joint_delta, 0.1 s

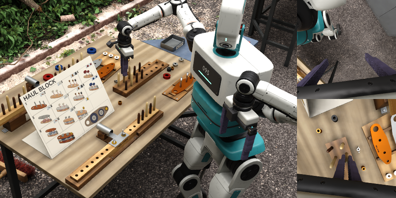R joints 69 105 -83 110 -89 76 3, 281 -539 92, 0 0 -100, 3 -100 0, 11. L joints 30 110 12 140 -44 102 -129, 204 312 322, 0 0 -100, 0 100 0, 128. Torso joints 377. Base. Camera 943 1140 1319, -34 -71 -61, -91 40 5

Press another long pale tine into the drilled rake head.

R504505515504506518499490 L502499499500500501500500 B500500500
